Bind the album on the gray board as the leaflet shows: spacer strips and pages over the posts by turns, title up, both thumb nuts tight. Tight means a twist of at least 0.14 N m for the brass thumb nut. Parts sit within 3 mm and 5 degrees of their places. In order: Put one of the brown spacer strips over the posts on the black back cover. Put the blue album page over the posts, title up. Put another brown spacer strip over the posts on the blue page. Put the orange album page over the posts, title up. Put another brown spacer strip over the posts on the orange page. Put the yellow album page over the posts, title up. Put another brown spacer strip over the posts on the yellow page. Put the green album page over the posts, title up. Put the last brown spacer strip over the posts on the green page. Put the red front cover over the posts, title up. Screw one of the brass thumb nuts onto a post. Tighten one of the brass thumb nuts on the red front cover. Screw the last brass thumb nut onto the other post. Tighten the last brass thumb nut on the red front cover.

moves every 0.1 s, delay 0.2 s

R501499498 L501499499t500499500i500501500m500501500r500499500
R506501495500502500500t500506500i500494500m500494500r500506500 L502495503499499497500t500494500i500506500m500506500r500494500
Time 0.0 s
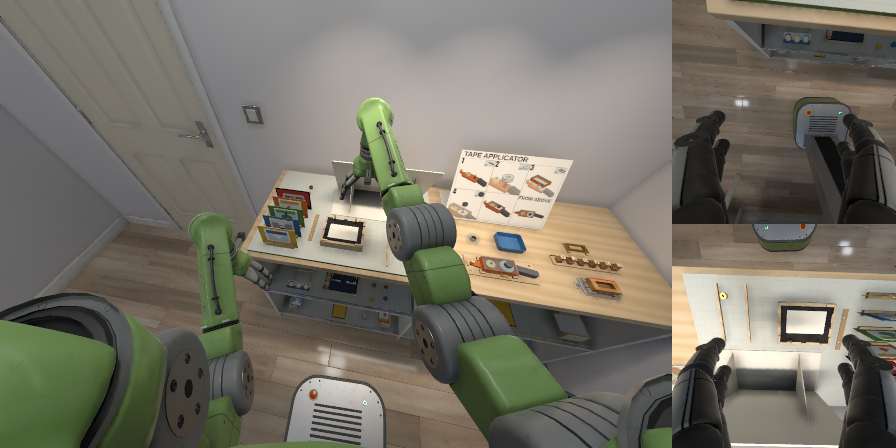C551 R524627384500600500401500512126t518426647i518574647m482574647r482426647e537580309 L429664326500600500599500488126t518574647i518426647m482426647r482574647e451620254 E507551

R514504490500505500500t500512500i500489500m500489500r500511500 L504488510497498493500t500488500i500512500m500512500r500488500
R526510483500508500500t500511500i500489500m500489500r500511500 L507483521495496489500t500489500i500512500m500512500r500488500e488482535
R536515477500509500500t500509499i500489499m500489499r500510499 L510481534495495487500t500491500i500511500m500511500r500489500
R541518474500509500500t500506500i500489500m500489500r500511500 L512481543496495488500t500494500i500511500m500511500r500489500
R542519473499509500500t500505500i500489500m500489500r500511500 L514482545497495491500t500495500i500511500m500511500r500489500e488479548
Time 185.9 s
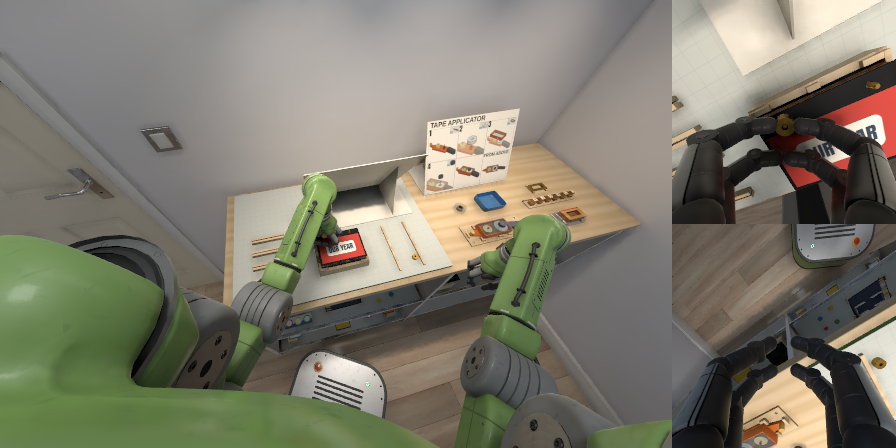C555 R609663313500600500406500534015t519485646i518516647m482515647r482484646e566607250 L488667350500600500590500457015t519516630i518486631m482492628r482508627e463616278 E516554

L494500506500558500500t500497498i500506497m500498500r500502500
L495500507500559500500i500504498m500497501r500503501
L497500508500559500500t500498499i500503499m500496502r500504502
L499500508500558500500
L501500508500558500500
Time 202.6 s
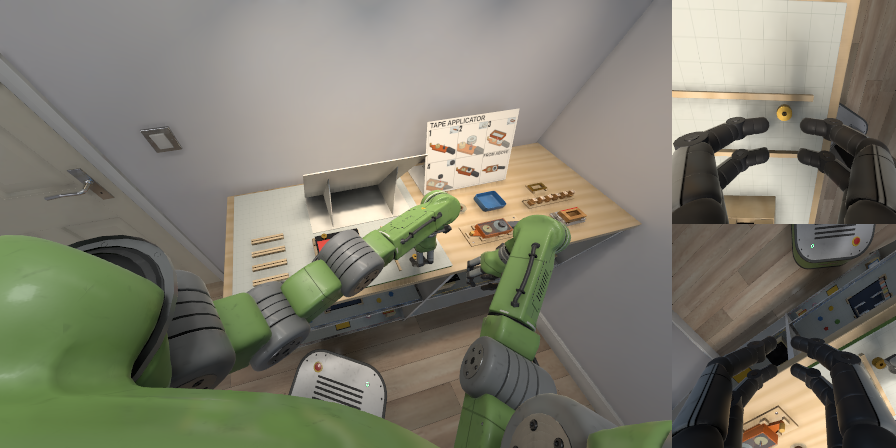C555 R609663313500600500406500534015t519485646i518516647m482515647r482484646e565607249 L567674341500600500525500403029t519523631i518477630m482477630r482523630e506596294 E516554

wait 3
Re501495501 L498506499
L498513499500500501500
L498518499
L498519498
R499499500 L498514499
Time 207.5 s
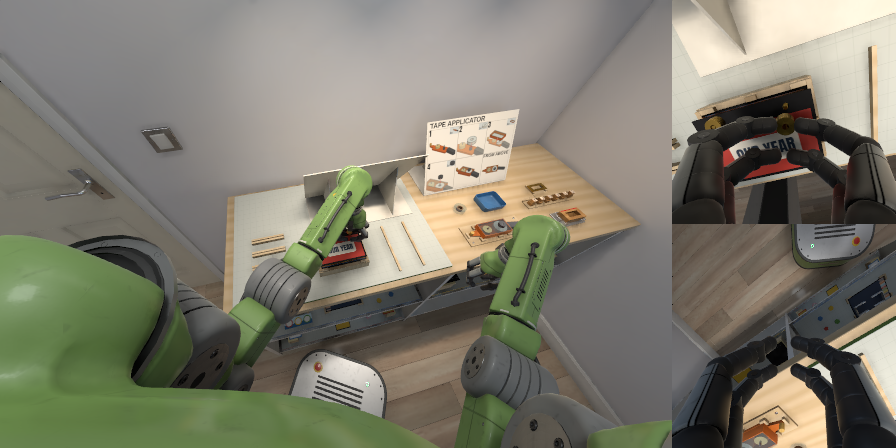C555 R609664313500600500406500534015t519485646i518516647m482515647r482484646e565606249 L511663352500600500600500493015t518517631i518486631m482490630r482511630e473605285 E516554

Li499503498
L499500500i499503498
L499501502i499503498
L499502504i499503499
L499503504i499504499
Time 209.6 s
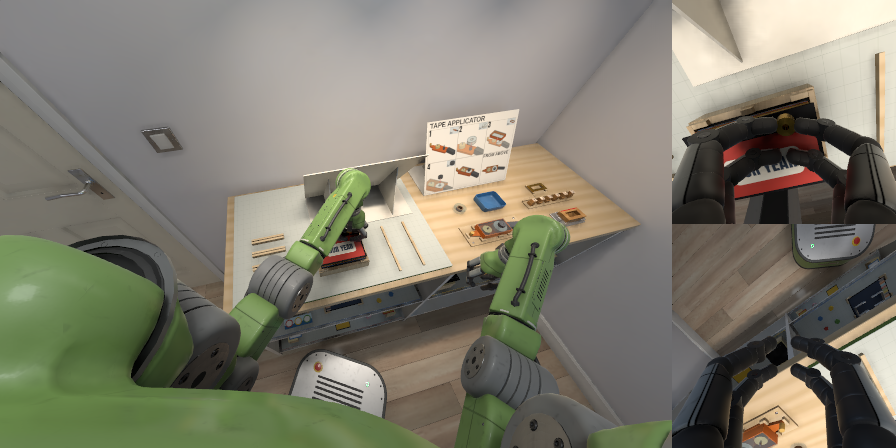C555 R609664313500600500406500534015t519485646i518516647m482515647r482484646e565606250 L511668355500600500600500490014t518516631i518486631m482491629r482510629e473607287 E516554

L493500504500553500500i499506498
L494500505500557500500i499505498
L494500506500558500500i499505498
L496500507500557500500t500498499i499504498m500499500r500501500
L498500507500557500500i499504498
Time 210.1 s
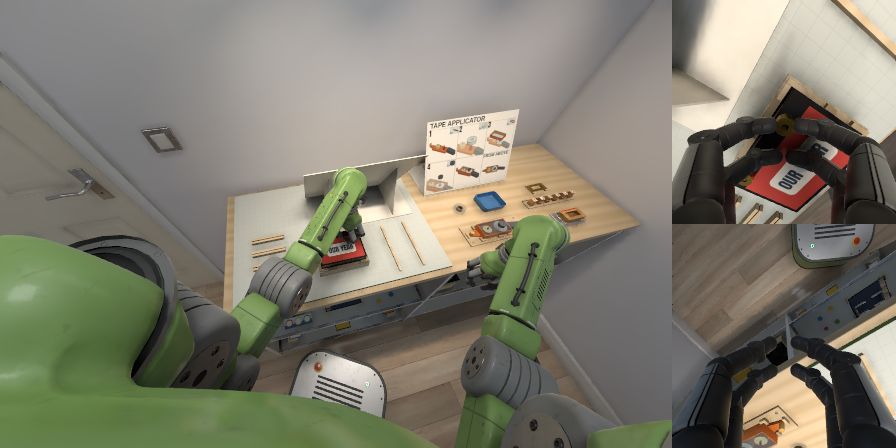C555 R609664313500600500406500534015t519485646i518516647m482515647r482484646e566606250 L508668357500600500555500417014t518516631i518485631m482492629r482509629e473611289 E516554

L499500507500557500500i499503499m500498501r500502501
L501500508500557500500i499503499
L503500507500557500500i499504498r500501500
L504500506500557499500i499504498m500501499r500499499
L506500505501558499500i499505498
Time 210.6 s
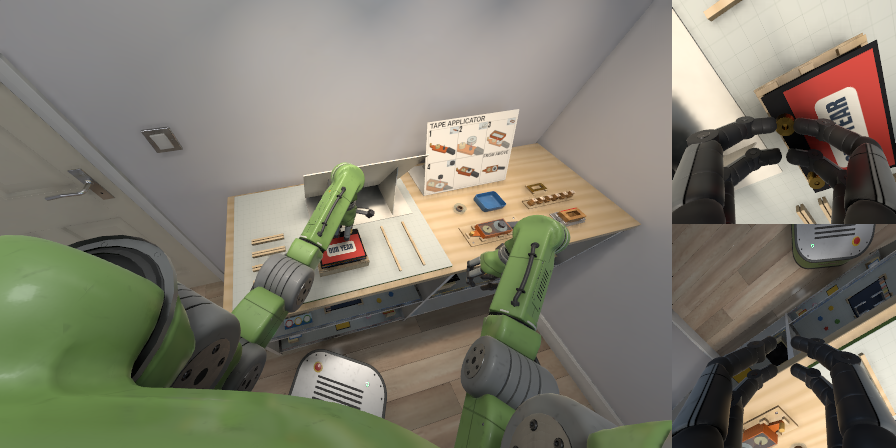C555 R609664313500600500406500534015t519485646i518516647m482515647r482484646e565606249 L508668361500600499456499410015t518516631i518485631m482490630r482511630e474613293 E516554

L506500504501558500500t500497499i499505498m500502499r500498499
L507499502501557500500i499506498
L508499500500557500500i499506498
L508500498500557500500i499506498
L507500497500557500500i499505498
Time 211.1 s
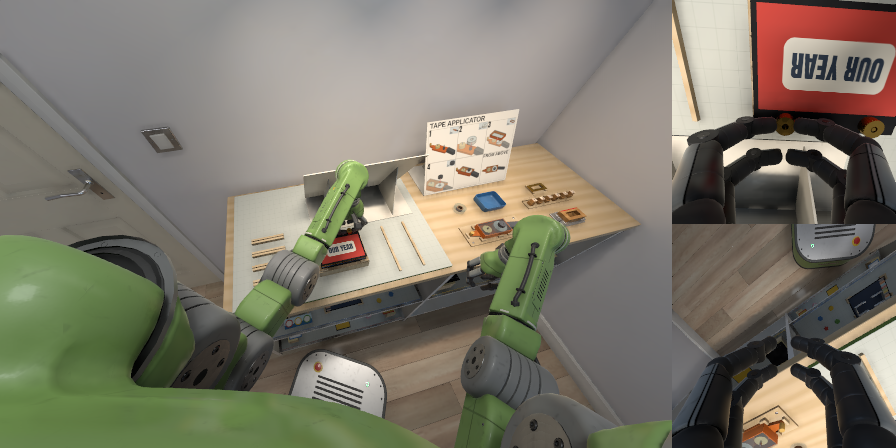C555 R609664313500600500406500534015t519485646i518516647m482515647r482484646e565606249 L511668363500600500400500493014t518516631i518486631m482492629r482509629e477616296 E516554

L506500495500557500500i499504498m500499500r500501500
L506500494500557499500t500498499i499504498m500499501r500501501
L504500492500557499500i499504498m500498501
L503500491501557500500i499504499r500501501
L501500491501558500500i499504498
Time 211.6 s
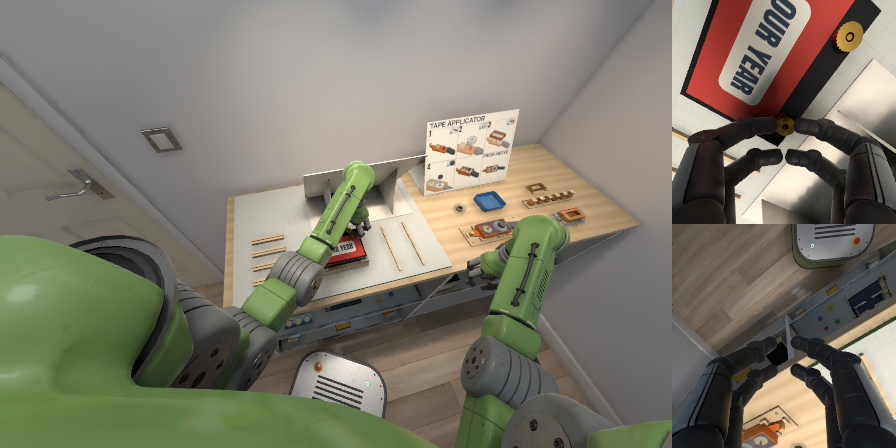C555 R609664313500600500406500534015t519485646i518516647m482515647r482484646e565606249 L515668362500600499444501583014t518516631i518486631m482491629r482510629e478619295 E516554

L500500491500558500500i499504498
L498500491500557500500i499504498
L496500492500557500500i499505498m500501499
L494500493500557500500i499505498r500499499
L493500493499556500500i499504498
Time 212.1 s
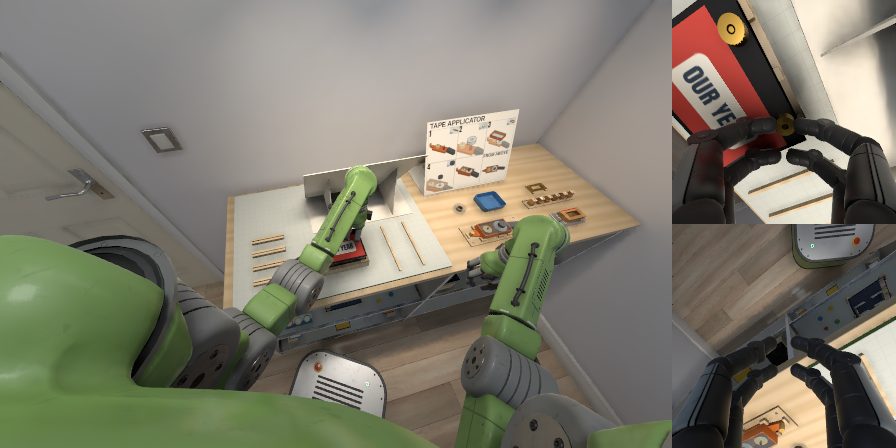C555 R609664313500600500406500534015t519485646i518516647m482515647r482484646e565606250 L516668357500600500544500590015t518516631i518485631m482490630r482510630e477624292 E516554

L495500495499538500500t500499500i500502500m500500501r500499500
L498500498500516500500t500501500i500499500m500499501r500501501
Lm500498501r500502501
Lt500502500i500498500m500497500r500503500
Lt500503500i500498500m500496500r500504500
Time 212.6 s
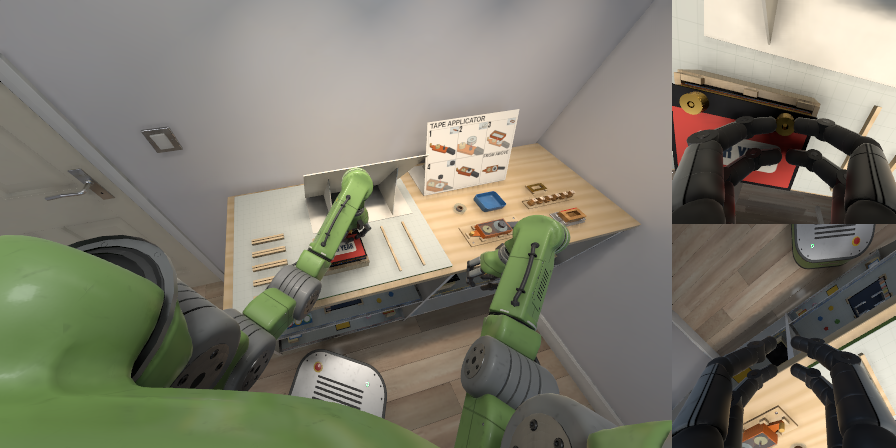C555 R609664313500600500406500534015t519485646i518516647m482515647r482484646e565606249 L514668355500600500590500543016t518517631i518484631m482490630r482510630e476627291 E516554

Lt500505500i500495500m500494500r500506500
Li500494500m500491501r500508501
Lt500502500i500496500r500507501
hold
hold
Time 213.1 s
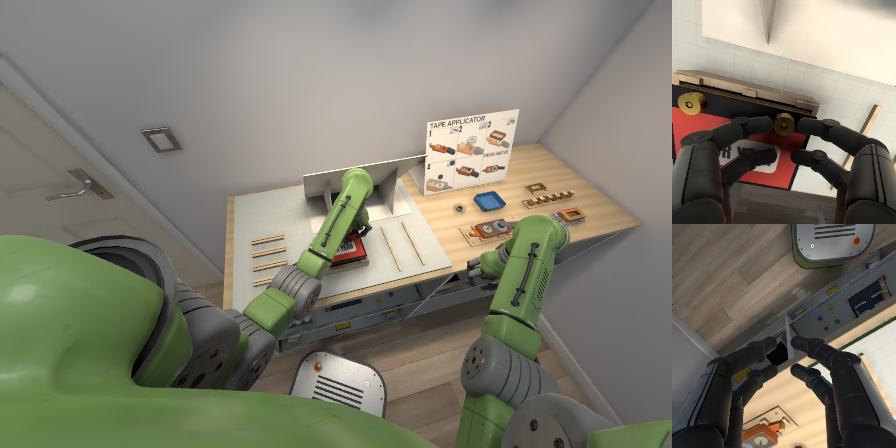C555 R609664313500600500406500534015t519485646i518516647m482515647r482484646e565606249 L514668355500600500590500544027t518522631i518479631m482482630r482518630e476627291 E516554

Lm500499500
Lm500499500r500501500
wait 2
L501498501500482500500
L503496503500463500500
L504496505500451500500
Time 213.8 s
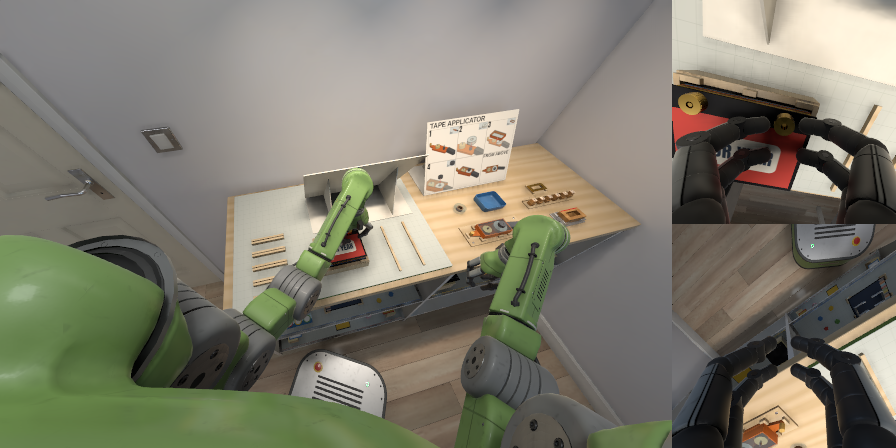C555 R609664313500600500406500534015t519485646i518516647m482515647r482484646e565606249 L514668355500600500585500552028t518522631i518478631m482479631r482521631e476626291 E516554

L505497506500445500500
L503498507500441500500
L501498508500441500500
L499499508500441500500
L497499508501441500500
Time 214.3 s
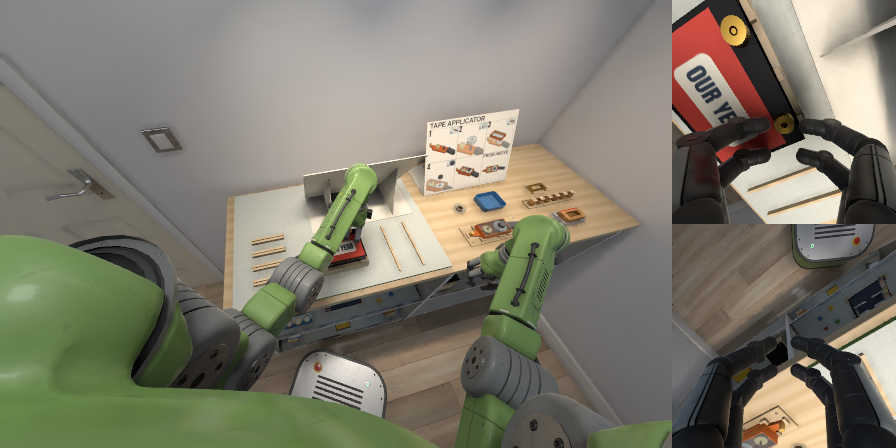C555 R609664313500600500406500534015t519485646i518516647m482515647r482484646e565606249 L516667359500600499503501600028t518522631i518478631m482478631r482521631e478620294 E516554

L495499507501441500500
L493499506500441500500e499494504
L492499504500442500500
L491499503500441500500
L491499501500441500500
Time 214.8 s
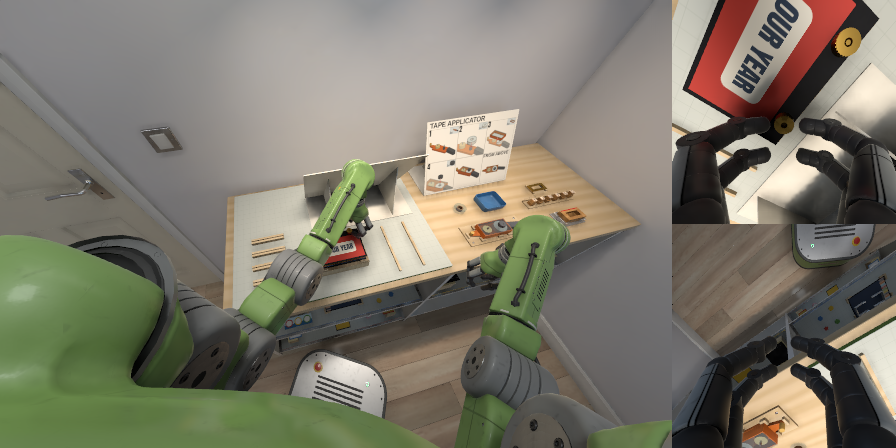C555 R609664313500600500406500534015t519485646i518516647m482515647r482484646e565606249 L514666363500600500413500550028t518522631i518478631m482478631r482521631e477615296 E516554

L491499499500441500500
L490499498500441500500
L490500496500442500500
L492499494500441500500
L494499493500441501500e496496494
